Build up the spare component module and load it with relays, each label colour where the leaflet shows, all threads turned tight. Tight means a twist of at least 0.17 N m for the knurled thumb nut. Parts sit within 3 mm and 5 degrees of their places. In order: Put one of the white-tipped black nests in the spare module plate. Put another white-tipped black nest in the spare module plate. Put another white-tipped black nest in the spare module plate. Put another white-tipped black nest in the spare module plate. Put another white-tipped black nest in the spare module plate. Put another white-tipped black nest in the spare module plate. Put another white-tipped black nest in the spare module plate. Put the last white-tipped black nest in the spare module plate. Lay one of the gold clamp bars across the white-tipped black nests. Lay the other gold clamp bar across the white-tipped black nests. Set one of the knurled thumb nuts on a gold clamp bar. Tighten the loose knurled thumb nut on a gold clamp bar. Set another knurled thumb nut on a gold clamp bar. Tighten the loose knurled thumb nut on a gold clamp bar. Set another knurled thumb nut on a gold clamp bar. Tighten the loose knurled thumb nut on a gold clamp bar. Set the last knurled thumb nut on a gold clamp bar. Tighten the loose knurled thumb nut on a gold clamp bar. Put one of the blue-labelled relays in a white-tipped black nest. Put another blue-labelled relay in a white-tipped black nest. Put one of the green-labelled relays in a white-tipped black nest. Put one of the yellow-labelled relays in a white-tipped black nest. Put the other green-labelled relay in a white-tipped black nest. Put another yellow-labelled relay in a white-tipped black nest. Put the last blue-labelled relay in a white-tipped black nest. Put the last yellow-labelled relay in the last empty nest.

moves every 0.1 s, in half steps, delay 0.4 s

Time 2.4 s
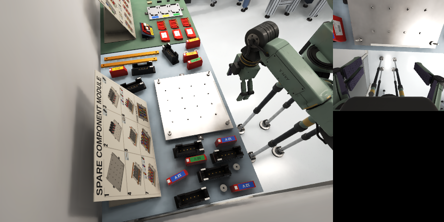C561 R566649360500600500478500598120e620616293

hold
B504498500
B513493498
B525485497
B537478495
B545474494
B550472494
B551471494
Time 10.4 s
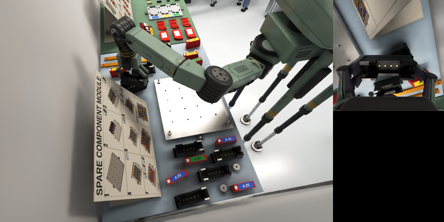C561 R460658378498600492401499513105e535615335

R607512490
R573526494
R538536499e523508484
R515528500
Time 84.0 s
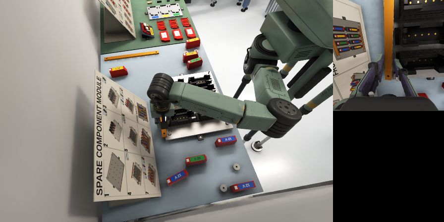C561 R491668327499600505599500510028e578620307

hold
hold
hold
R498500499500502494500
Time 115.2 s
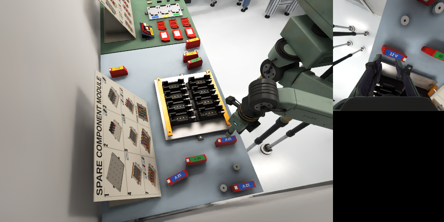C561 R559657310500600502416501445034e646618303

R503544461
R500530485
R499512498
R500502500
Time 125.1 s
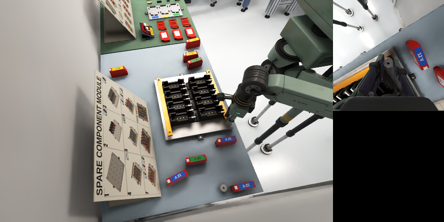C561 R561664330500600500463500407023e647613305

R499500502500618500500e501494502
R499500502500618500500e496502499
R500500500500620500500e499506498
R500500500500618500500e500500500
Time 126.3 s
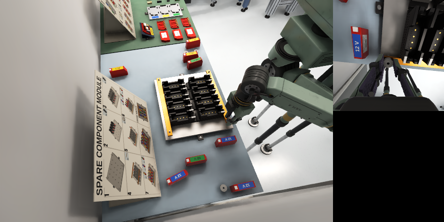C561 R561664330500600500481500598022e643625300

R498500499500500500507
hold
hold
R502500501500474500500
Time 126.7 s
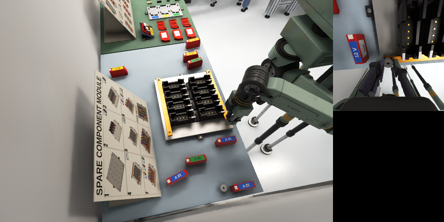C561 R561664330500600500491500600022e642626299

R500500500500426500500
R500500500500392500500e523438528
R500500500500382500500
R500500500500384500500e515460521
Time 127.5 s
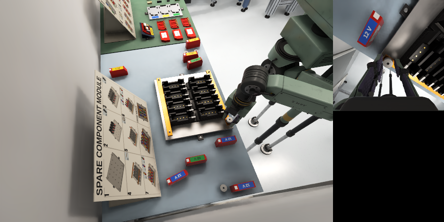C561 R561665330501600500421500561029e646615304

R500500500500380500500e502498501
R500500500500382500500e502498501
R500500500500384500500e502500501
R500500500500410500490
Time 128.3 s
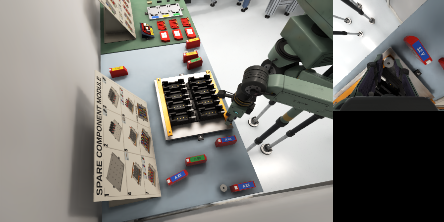C561 R560665330500600500455500411029e647613306

R500500500500574500500
R500500500500608500500
R500500500500618500500e483558472
R500502500500616500500e489530486
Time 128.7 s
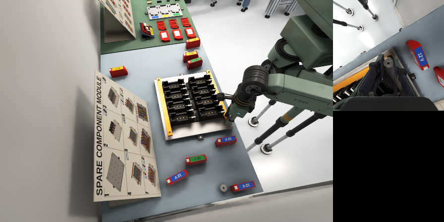C561 R560664330500600500463500407023e648611307

R500502500500618500500e499504498
R500502500500618500500e499496502
R500502500500620500500e496504499
R498502499500620500500e501504498
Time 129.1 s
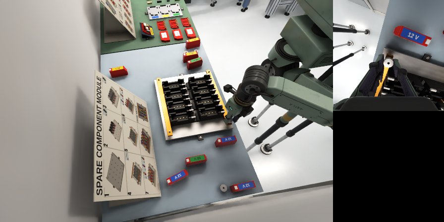C561 R561664330500600500408500461023e644622301

R498502499500618500500e500498500
R498502499500620500500e496502499
R498502499500620500500e499504498
R498502501500592500500
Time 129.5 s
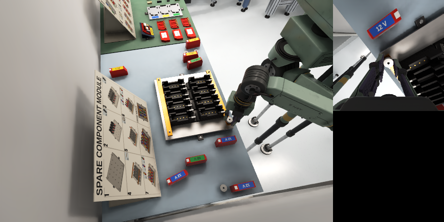C561 R561664330500600500412500548022e644623301

R498502501499546502500
R498502501501510502510
R498502501502500501507
Re501494502
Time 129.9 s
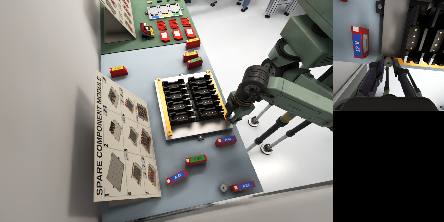C561 R561664330501600500480500598022e644623301

hold
R500498500500472500500
R500498500500426500500
R502500501500394500500e523440528
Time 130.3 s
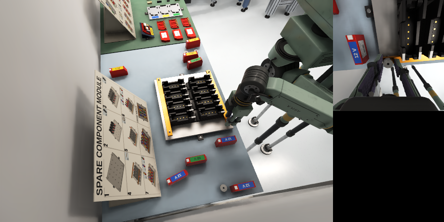C561 R560665330500600501491499600030e643626300

R500500500500384500500
R500500500500384500500e511466518
R501500498500380500500e503498503
R500500500500382500500e501506498
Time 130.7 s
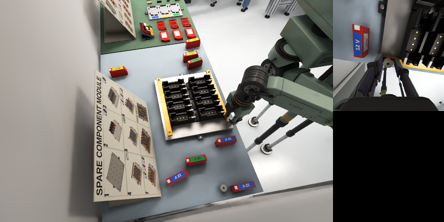C561 R560665330500600501455500589030e644621301

R500500500500380500500e499506498
R500500500500382500500e499498502
R500500500500382500500e500500500
R500500500500384500500e500500500
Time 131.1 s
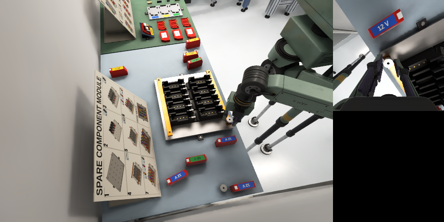C561 R561665330500600501402500521030e647613306

R500500500500382500500e500502500
R500500500500410500490e495512494
R500500500500454500500
R500500500
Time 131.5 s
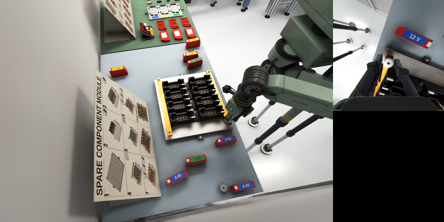C561 R561665330500600501423500437030e647613305

hold
R501500502500528500500
R501500502500576500496
R501500502500608500500
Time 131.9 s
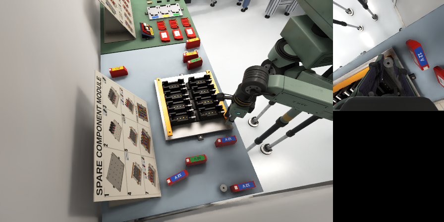C561 R560665330500600500465500406023e647614305

R499500502500618500500e484534485
R499500502500620500500e498500499
R500500500500620500500e500500500
R500500500500616500500e494506498
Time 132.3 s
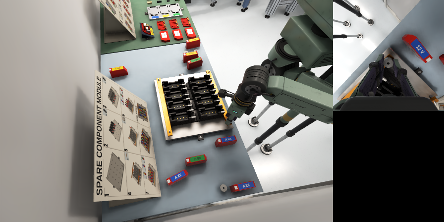C561 R561665330500600500434500425022e646619303

R500500500500618500500e498498501
R500500500500616500500e499496502
R500500500500620500500e494504498
R500500500500620500500e498502499
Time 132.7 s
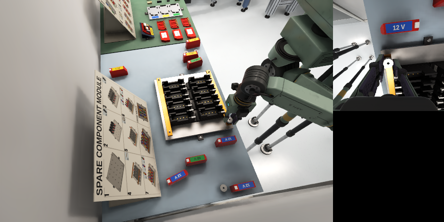C561 R561665330500600500400500506022e644623301

R500500500500618500500e493514494
R498500499500592500500e493512494
R498500499500544500500
hold
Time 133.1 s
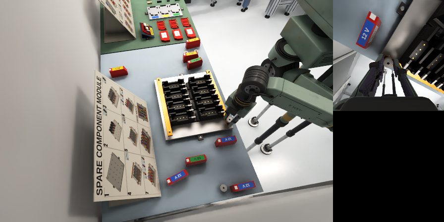C561 R561665330500600501442500581022e644624300

hold
R498500499499498502510
R498500499499498502507
hold
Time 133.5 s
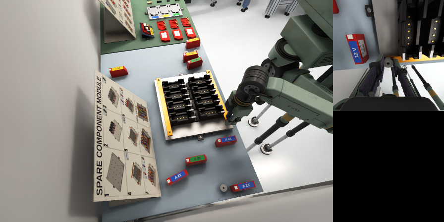C561 R561665330501600500492500600022e643625300

hold
R500500500500492500500
R500500500500450500500
R500500500500406500500e520448523
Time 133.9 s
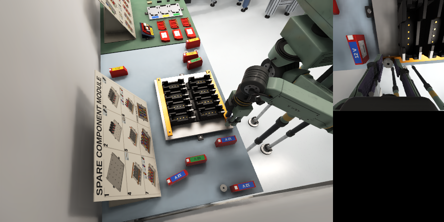C561 R560665330500600500491500600029e643625300

R502500501500384500500
R500500500500382500500e516454523
R500500500500382500500e509474513
R500500500500382500500e503490505
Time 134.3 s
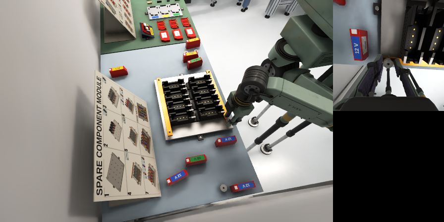C561 R560665330500600500465500594029e644623301

R500500500500384500500e501506496
R500500500500384500500e499508496
R500500500500380500500e503496503
R500500500500384500500e503494503
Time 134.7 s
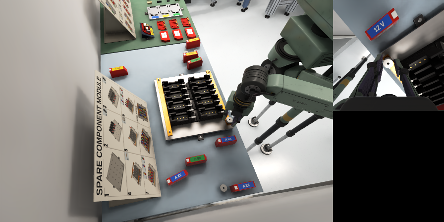C561 R561665330500600500405500531029e647613306

R500498500500384500500e501504498
R500500500500390500490e501502498
R500500500500432500500
Re500500500
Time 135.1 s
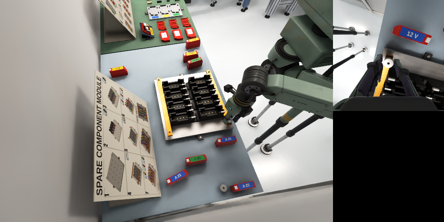C561 R561665330500600500416500446029e647613306

R500500500500496500500
hold
hold
R499500502500510500500
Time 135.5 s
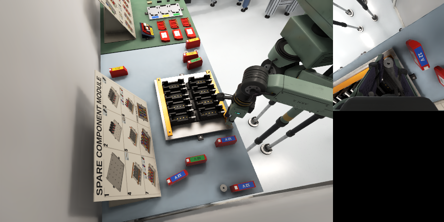C561 R561665330500600500465500406023e647612306

R499500502500550500500
R499500502500594500500
R499500502502616501500e481560473
R499500502502620501500e490536485
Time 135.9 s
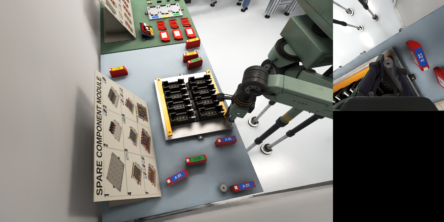C561 R561665330500600500465500406023e647613306

R499500502502618501500e499506498
R499500502500620500500e498500499
R499500502500622500500e497506497
R500500500500618500500e500500500
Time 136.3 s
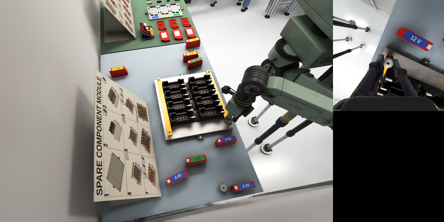C561 R561665330500600500413500451022e644622301

R500500500500618500500e505488506
R500500500500618500500e501494502
R500500500500616500500e499506498
R500500500500612500500e490524491
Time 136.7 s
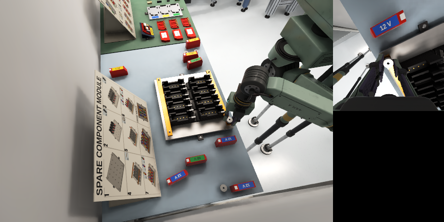C561 R561665330500600500407500538022e644623301

R500500500500568500500
R498500499500524500510
R498500499500504500507
hold
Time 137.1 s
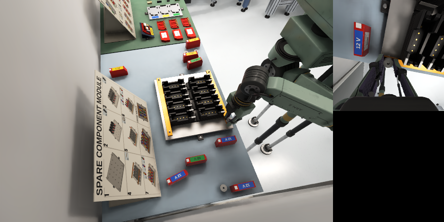C561 R561665330500600500471500596022e644623301

hold
R502500501500492500500
R500500500500450500500
R500500500500404500500e520446523
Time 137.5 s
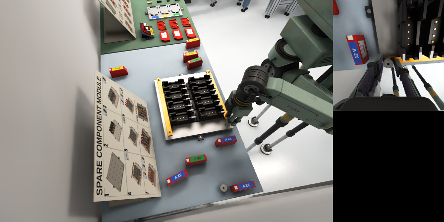C561 R560665330500600500491500600030e642626299

R500500500500386500500
R500500500500382500500
R500500500500384500500e511474514
R500498500499384502500e504500501
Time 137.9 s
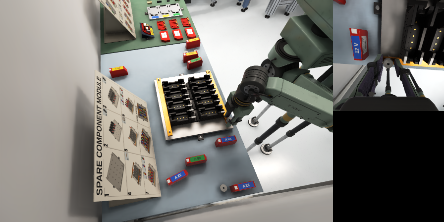C561 R560665330500600500466500594030e643624300

R500500500499384502500e501508496
R500500500500382500500e502498501
R500500500500382500500e501496502
R500500500500380500500e500502500
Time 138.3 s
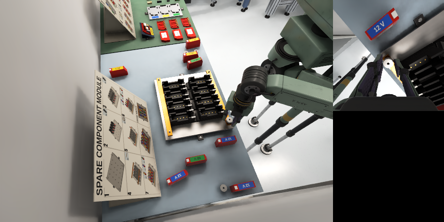C561 R561665330501600500405500532030e647613306

R500500500500382500500e501506496
R500500500500388500490e503490505
R500500500500434500500
R500500500500476500500
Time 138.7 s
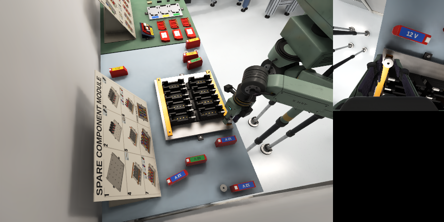C561 R561665330500600500416500446030e647613306

R500500500
R501500502500510500500
R501500502500552500500
R499500502500594500500
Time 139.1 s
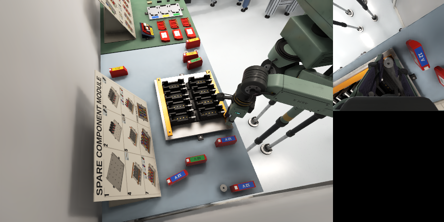C561 R561665330500600500465500406023e647611306

R500500500502616501500
R500500500502620501500e491540483
R500500500500620500500e497508497
R500500500500618500500e497506497
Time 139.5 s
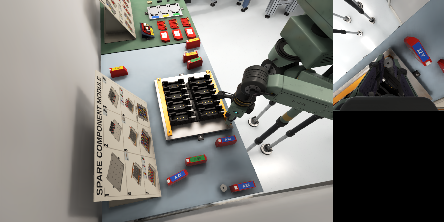C561 R560665330500600500443500418022e647614305

R500500500500616500500e498502499
R500500500500620500500e499496502
R500500500500618500500e496502499
R498500499500618500500e499502498
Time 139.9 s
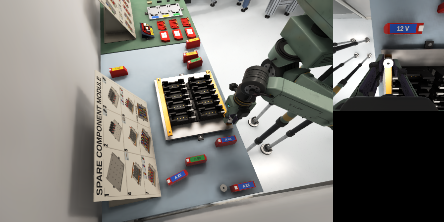C561 R561665330500600500400500494022e644622301

R498500499500618500500e500496500
R498500499499608502500e497508497
R498500499499568502500
R498500499500526500500
